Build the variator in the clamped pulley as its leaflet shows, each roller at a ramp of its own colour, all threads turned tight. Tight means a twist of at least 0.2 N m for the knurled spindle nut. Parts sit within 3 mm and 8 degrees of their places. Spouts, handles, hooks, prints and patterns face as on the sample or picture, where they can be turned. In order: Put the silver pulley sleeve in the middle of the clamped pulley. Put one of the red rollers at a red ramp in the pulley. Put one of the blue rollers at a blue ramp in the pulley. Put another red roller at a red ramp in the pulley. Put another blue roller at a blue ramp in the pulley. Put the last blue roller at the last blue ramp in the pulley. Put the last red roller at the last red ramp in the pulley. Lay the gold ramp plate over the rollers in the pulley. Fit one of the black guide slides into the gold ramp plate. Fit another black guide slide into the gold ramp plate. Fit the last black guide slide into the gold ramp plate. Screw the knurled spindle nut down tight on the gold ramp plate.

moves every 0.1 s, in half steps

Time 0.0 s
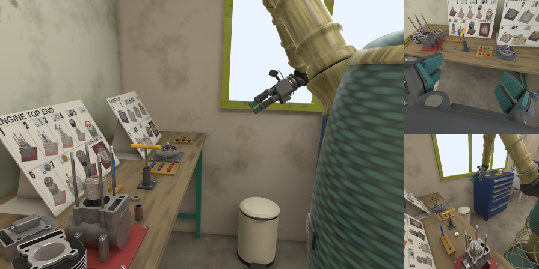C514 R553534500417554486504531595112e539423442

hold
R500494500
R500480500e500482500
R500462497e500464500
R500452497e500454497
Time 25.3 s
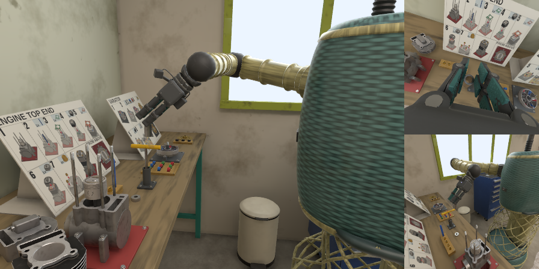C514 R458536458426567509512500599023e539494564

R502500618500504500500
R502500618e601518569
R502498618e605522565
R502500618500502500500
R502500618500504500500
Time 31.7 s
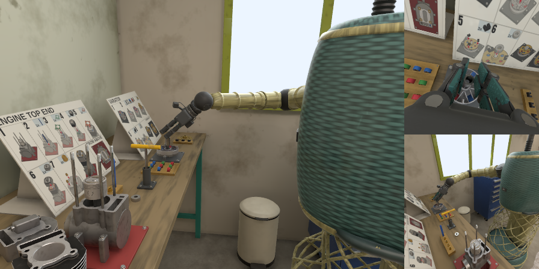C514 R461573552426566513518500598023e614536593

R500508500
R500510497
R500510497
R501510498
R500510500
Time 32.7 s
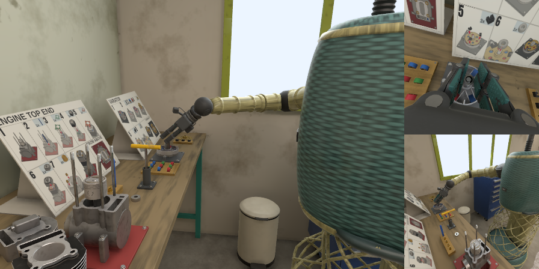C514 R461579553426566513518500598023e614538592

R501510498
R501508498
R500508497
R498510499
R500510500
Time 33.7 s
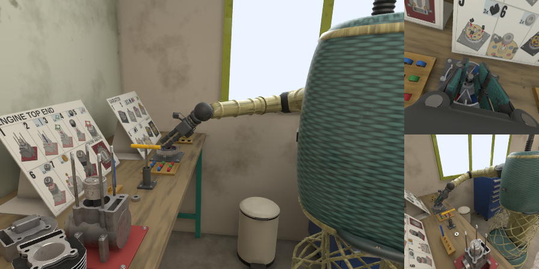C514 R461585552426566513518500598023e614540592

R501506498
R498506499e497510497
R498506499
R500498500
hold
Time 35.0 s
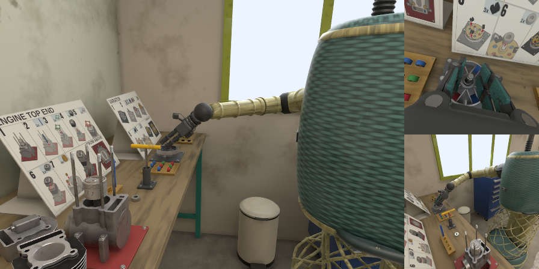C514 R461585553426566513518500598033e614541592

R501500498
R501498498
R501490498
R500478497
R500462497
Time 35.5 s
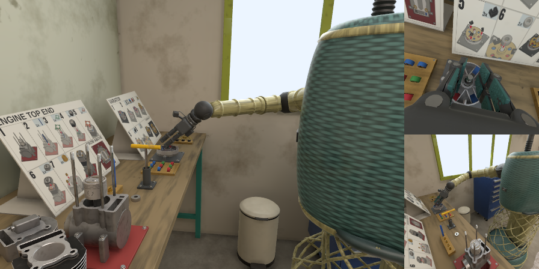C514 R461582552426566513518500598030e614540592

R499450494501496498500
R500450487501488498500
R503462477500478500494
R506484461500464500500
R506500448498452499500
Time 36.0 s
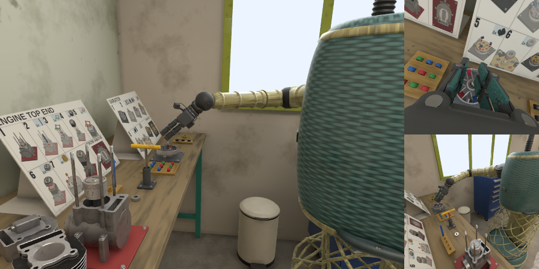C514 R462573546425567498497500600024e615534593

R507508438498444499500
R509510435498438499500e497478503
R510510434500436500500e482480500
R509510435501438498500e474492500
R509512432500438497500e464510497
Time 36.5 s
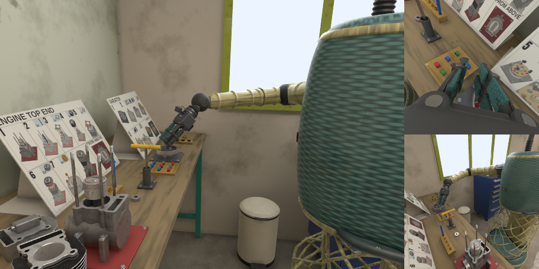C514 R464576529439568459444499583024e613530594

R510510428498434499500e452524492
R512512425500430500500e438530488
R512512425500430500500e427530485
R510514428500434500500e423532481
R509516435501440498500
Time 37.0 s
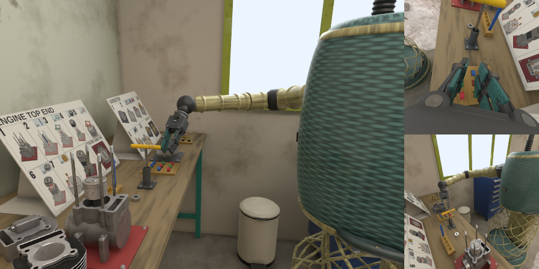C514 R467579510474568432406499535024e597537590

R509522448501450498500
R506530461501464498500
R505530475498478499500
R502522488500490500500
R501512496
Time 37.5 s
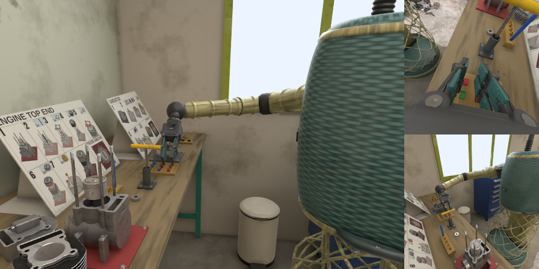C514 R468586502492569428401500511024e585541587

hold
hold
R500500500
R500500500500498500500
hold
hold
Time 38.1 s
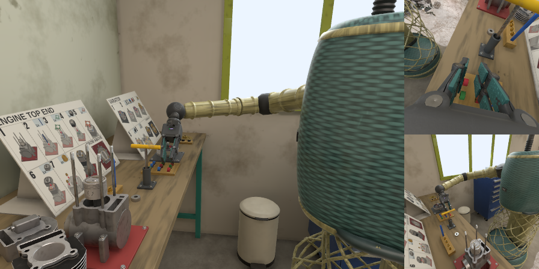C514 R468586502493569428401500510024e585542586

R501504498
R501510498
R501518498
R501524498
R503522500
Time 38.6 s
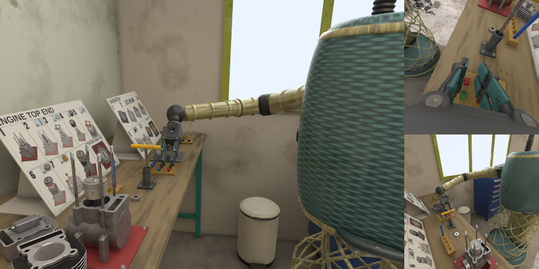C514 R469590502493569428401500510024e585543586

R503518500
R501512498
R500504497500500500485
hold
R500498500
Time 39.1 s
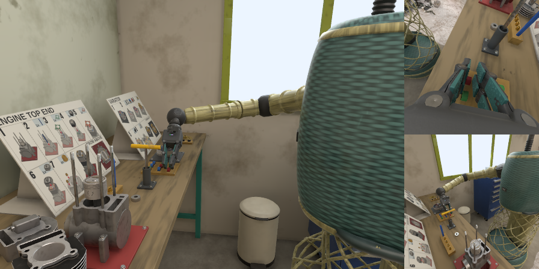C514 R469593502493569428401500510016e585544586

hold
R500498500
R500490500500500500497
R500478500500500500497
R499460502500500500497
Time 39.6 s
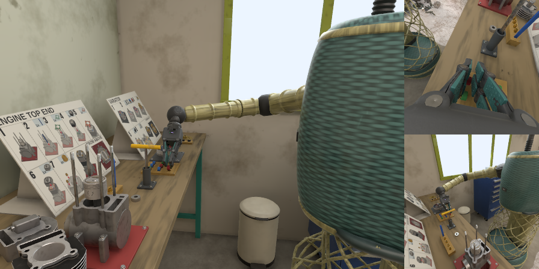C514 R469589502492569428401500510011e585543586

R499446507e502486504
R498444522497500500500
R496452540494500501500
R492464566492500504500
R492476586488500506500
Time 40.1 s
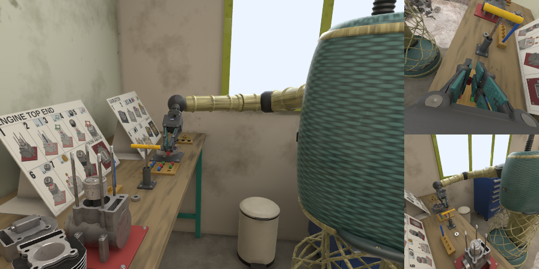C514 R468577514491565425401498510011e588539588

R489480602485500506500
R487478614485500506500
R486476615486500507500
R487476614486502507500
R489482605486502507500e497512497
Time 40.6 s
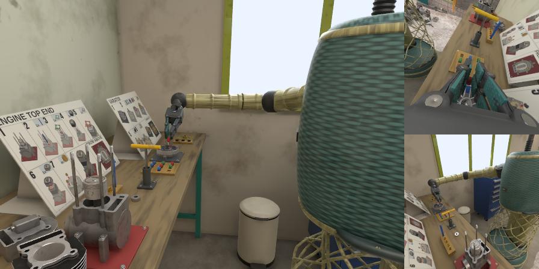C514 R465571545487553416401494512011e592539589

R490490595488500506500
R490510572492500504500
R492526551495502503500
R497538526496500502500
R500542510
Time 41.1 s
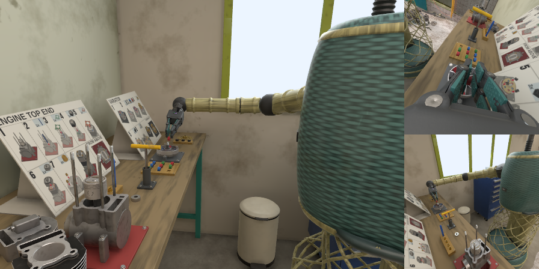C514 R464576561485547413401491512011e590543588

R498536499
R500522497
R500508497
hold
hold
hold
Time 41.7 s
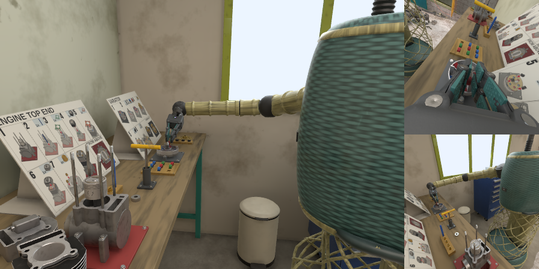C514 R463581561485547413401492512011e589545587

hold
R500502500
R501504498
R501510498
R501512498
R500514497
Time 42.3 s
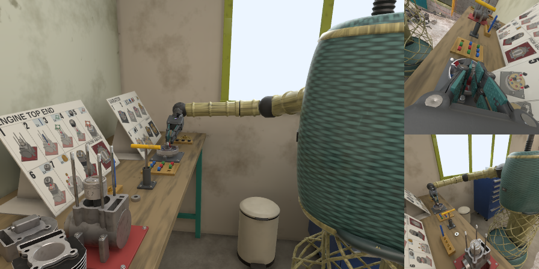C514 R464583561485547413401492512011e589545587

R500514497
R500514497
R500512500
R500508500
R500506500
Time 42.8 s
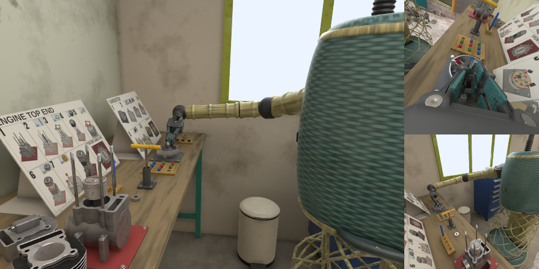C514 R463586561485547413401492512011e589547586

hold
hold
R500500497500500500504
hold
hold
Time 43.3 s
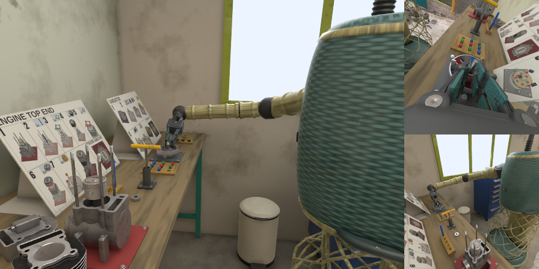C514 R463587560485547413401492512015e589547586

R500498500
hold
R500490500
R501478498
R503458497
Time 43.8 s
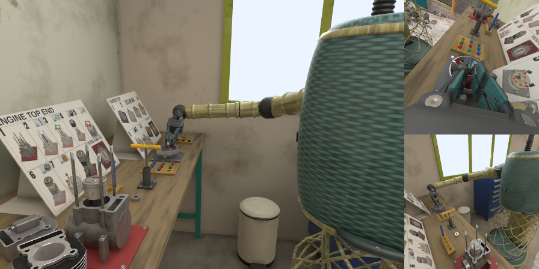C514 R464585561485547413401492512015e589546587

R501446493500500500509
R498450480503500500500
R493462464505500497500
R486482442507500495500
R477498424509500495500
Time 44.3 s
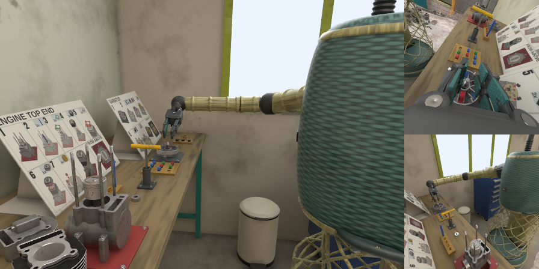C514 R462574553486550414401493512024e589541588

R472510405512498494500e469504490
R469514392514498493500
R467514388514500493500
R468514394514500493500
R474518409512500494500
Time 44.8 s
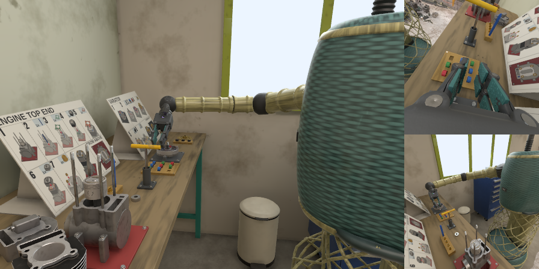C514 R454577528490560420401497511024e578541584

R478526425509500495500
R485532449505500497500
R491534470504500498500
R497526485
R498516496
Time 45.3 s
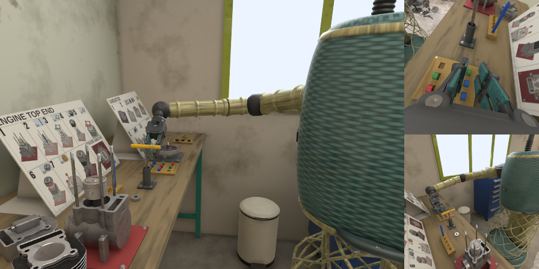C514 R450586513493565425401501510024e571543581

R500508500
hold
hold
R500500500
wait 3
R500502500
R500508500
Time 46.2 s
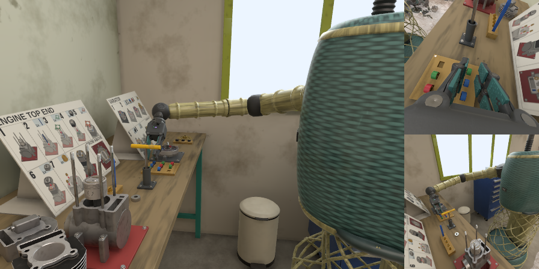C514 R450587513493565425401500510024e571543581

R500516500
R501522498
R501522498e503516497
R500518500
R500510500
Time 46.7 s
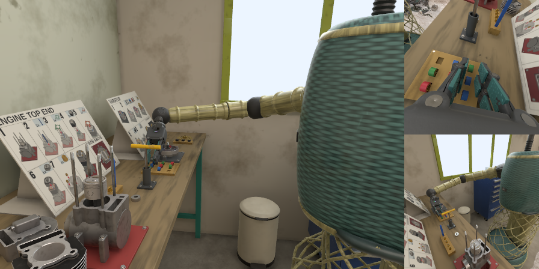C514 R450592513493565425401500510024e571546581

hold
hold
R500500500500500500484
hold
hold
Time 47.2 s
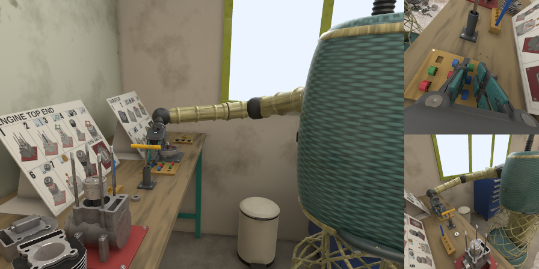C514 R450593513493565424401500510011e571546581

hold
R500494497
R500486497
R500474500502500501500
R500460503
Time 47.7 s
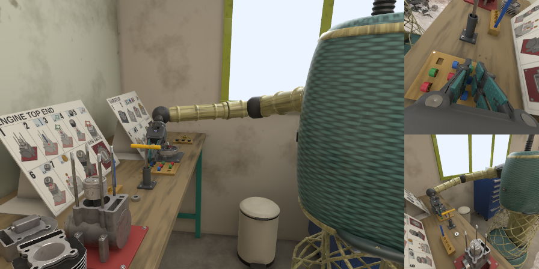C514 R450590513492565425401500510011e572545581

R505452509504500501500
R511456522510500500500
R517468540514500501500
R521480556519500502500
R528490570526500503500
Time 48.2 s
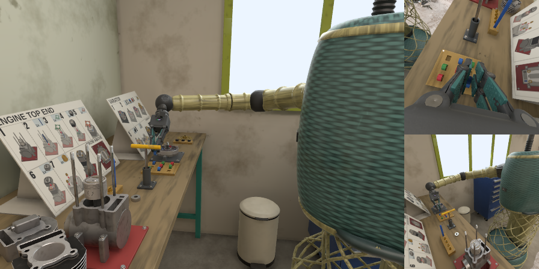C514 R453580522491573432401498510011e576537585

R532494578530500504500
R530498574527500504500e540476517
R526506563523500503500
R519512546517500501500
R513508529512500502500
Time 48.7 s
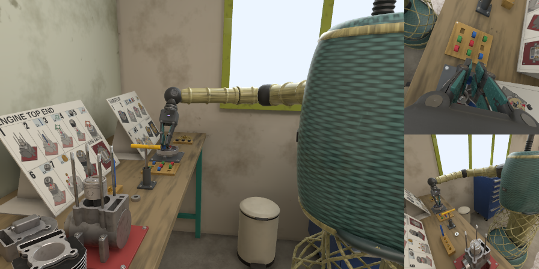C514 R461581540488586450401492510011e586530589

R506506512
R502502504503500500500
hold
hold
hold
hold
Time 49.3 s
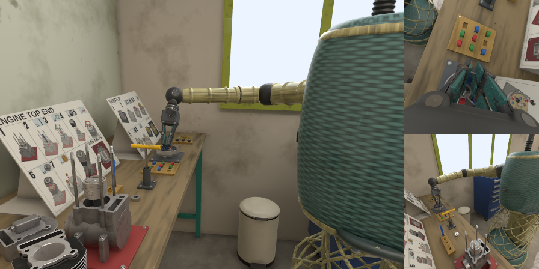C514 R462582542488587453401492509011e587530589

R498504499
R498506499
R498512499500498500500
R498514499
R498516499
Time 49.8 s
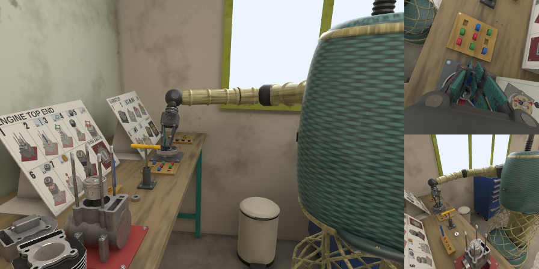C514 R461585542489587452401492508011e586531589

R500514500
R500512500
hold
R500502497
hold
hold
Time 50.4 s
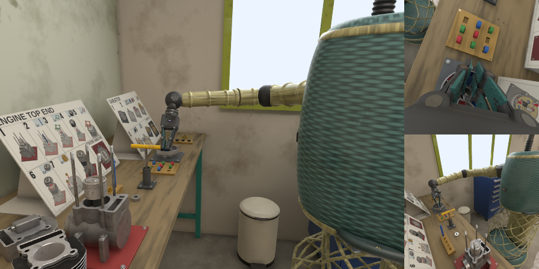C514 R461587542488587452401492508011e586531589

R500500500500500500504
hold
hold
hold
R500498497
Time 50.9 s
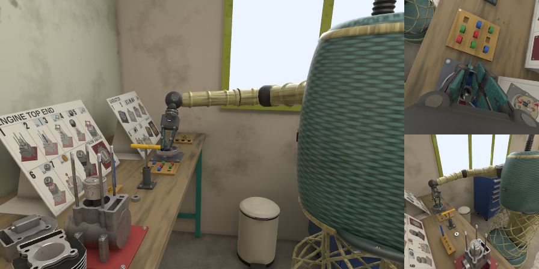C514 R461587542489587452401492508015e586531589

R500490497
R500480497
R504468493497500500500
R508464484493500499509
R517474467487500497500
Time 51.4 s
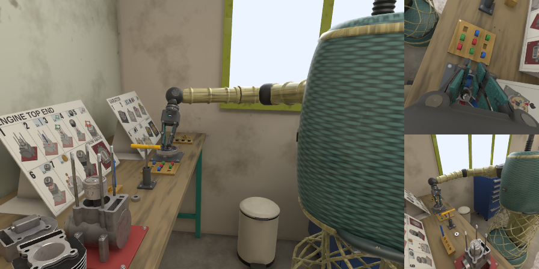C514 R463581539489585449401492509023e587530589

R521488452483500496500
R523502437475500495500e511528499
R525512428471500494500e513538497
R526524433474500494500
R520528447477502497500
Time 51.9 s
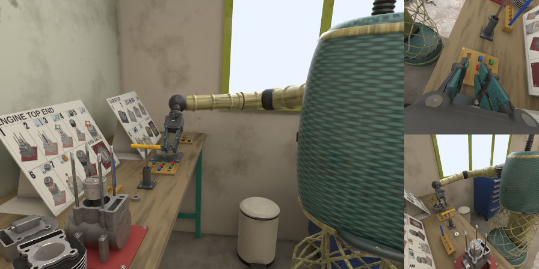C514 R469583523492573432401499510024e590536589

R513524465484500497500
R508518481491500498500
R502510491
hold
hold
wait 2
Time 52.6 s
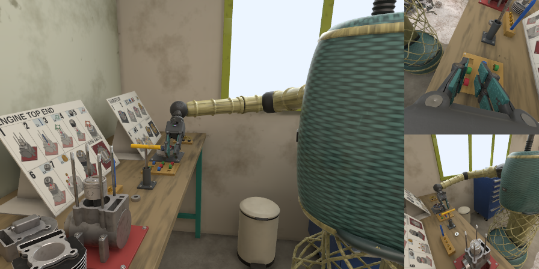C514 R470587519493568427401500511024e591539589

R501504498
R501508498
R501516498
R500522497
R500522497
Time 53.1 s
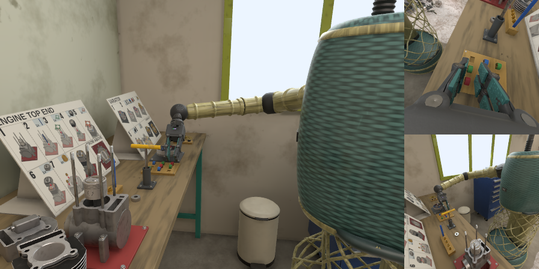C514 R471590519493568427401500510024e591541588

R501516498
R501510498
R500504500500500500485
hold
hold
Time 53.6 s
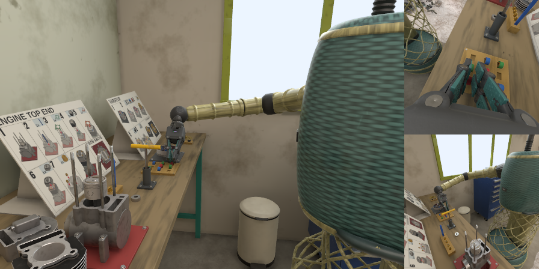C514 R471593519493568427401500510011e591542588

hold
R501498498500500500497
R500500497500500500497
R498498499500500500497
R500490500500500500497
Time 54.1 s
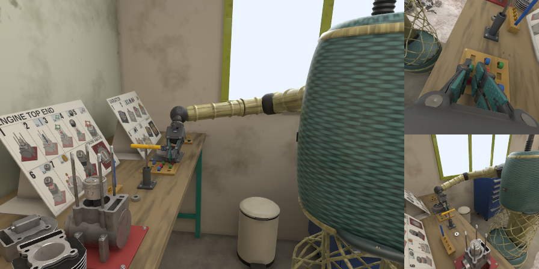C514 R471593519493568427401500510011e591542588

R500480500
R500464500502502501500
R497452503503504500500
R491452511504514498500
R484462520507524495500
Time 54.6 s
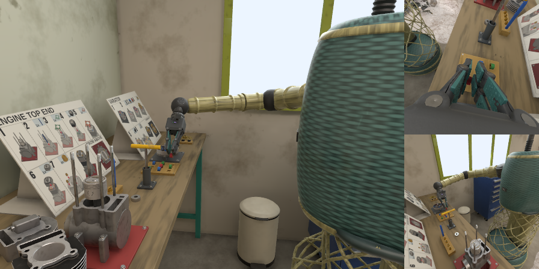C514 R469582521488570430402501518011e592537589

R477474535509536495500e519478508
R471482546512548492500e524478509
R464486553514556489500
R459488560514562486500
R458488561513564485500
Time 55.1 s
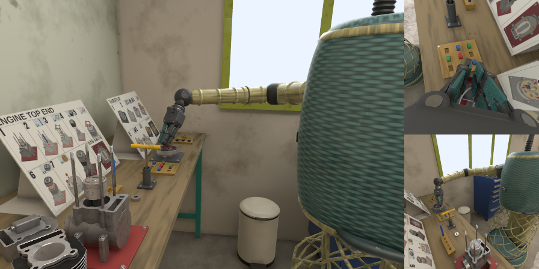C514 R460578535466580450422506563011e596529592

R461488561511562483500
R464494556509556486500e486480499
R468504549507548488500
R477516538504536488500
R485524524504524493500
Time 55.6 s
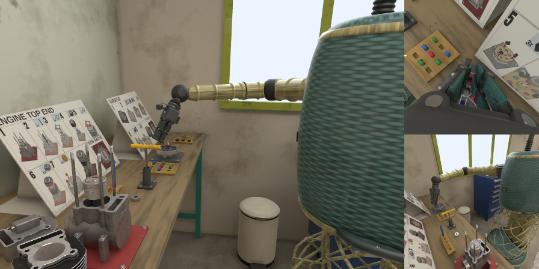C514 R452579548459587472458509590011e593524591

R494522511503512497500
R497514503501504498500
hold
hold
R501500498
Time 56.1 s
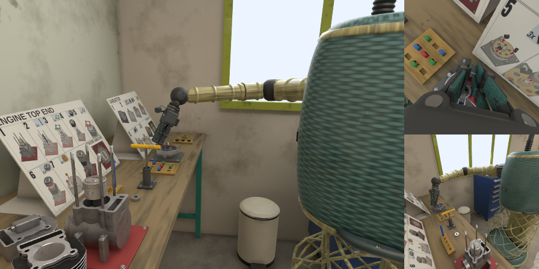C514 R451582549459587474461509592011e592524591

hold
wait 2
R500502497
R501504498
R501508498
R501512498
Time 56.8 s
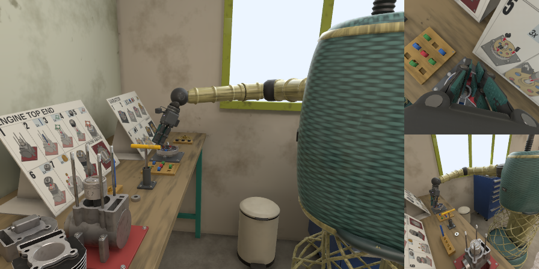C514 R452583549459587474461509592011e592524591

R500514497500502500500
R500512497
R501512498
R501510498
R500508500
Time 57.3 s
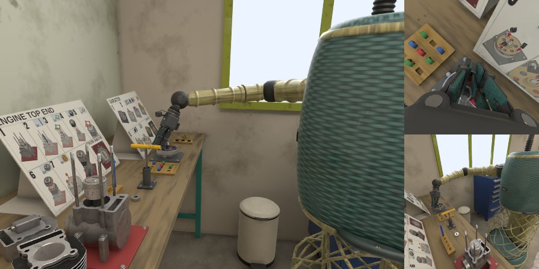C514 R452587549459587474462509592011e592526591

R500504500
hold
hold
R498500499500500500504
hold
